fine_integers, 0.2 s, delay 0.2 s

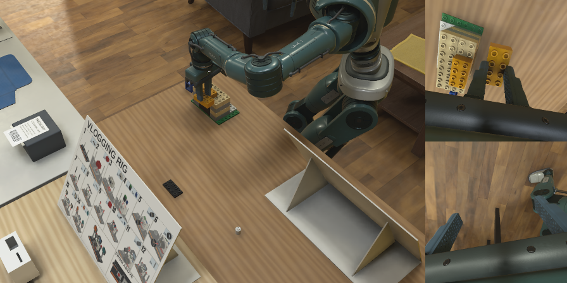R 308 -357 83, 0 -1 -100, -99 16 0, 110. L 419 309 146, 0 0 -100, 46 89 0, 25. Base. Camera 51 1377 1144, 21 -65 -73, -95 -30 0
30823,-35723,8287,20266,-23937,58,11000,41903,30908,14632,-7413,-30515,2,2453,0,0,0

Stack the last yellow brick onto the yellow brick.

30826,-35733,8250,20276,-23953,49,11000,43096,23528,15516,-9135,-30080,29,1456,16,-7,-3
